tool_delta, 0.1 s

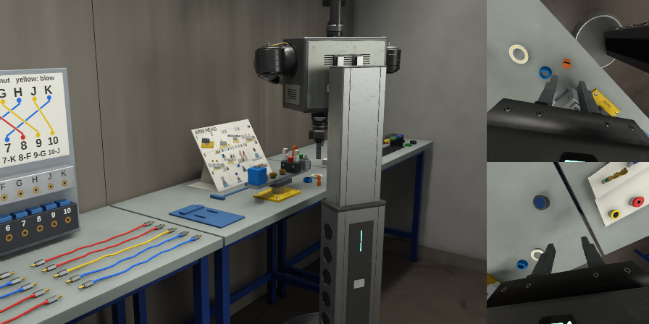R 415 470 2521, 0 100 0, 83 0 56, 51. L 333 471 2225, 0 100 -1, -14 -1 -99, 39. Base. Camera 613, 0 22 98, 100 1 0

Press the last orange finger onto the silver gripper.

R501499501500500500500 L505498547501500500500 B500500500
